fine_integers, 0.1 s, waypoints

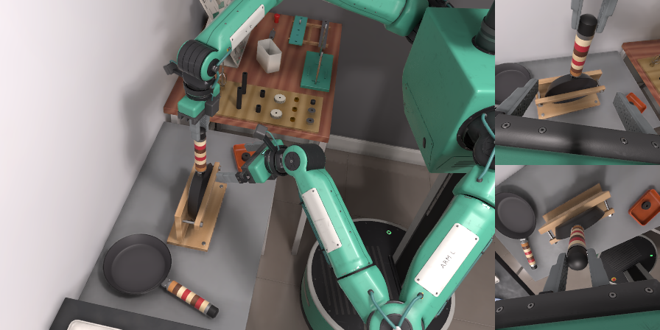R 690 15 351, 0 0 -100, -52 -85 0, 28. L 601 81 312, 66 -49 -57, -60 -80 1, 110. Base. Camera 660 837 1145, -8 -66 -74, -100 5 6
69001,1536,35098,-30228,8518,-28,2844,60071,8145,31203,24200,-7958,12608,10981,0,0,0

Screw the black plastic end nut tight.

69000,1551,35112,-28686,12841,-24,0,60101,8200,31210,24163,-8029,12652,11000,10,25,2
